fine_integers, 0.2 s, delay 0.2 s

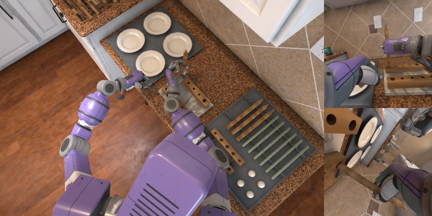R 731 8 186, 85 -53 1, 53 85 1, 15, tips 15 32 124, 24 61 126, 6 62 126, -10 43 56. L 629 164 112, 7 -57 -82, -88 35 -32, 0, tips 35 -66 102, 21 -42 64, 5 -40 64, -10 -38 59. Base. Camera 192 -50 1118, 31 12 -94, 22 -98 -5
73126,814,18576,4468,15081,-4335,1485,1463,3174,12429,2387,6141,12556,604,6177,12563,-997,4313,5595,62896,16388,11153,14568,-23705,7987,0,3471,-6550,10155,2061,-4232,6389,515,-4028,6377,-1002,-3786,5863,0,0,0

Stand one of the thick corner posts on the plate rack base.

73169,769,17616,4462,15087,-4340,23,1587,4306,12135,2289,5509,12371,575,5580,12345,-996,4321,5597,62888,16402,11164,14569,-23705,7988,0,3425,-6579,10132,2065,-4234,6393,518,-4030,6367,-987,-3744,5919,2,-5,-1
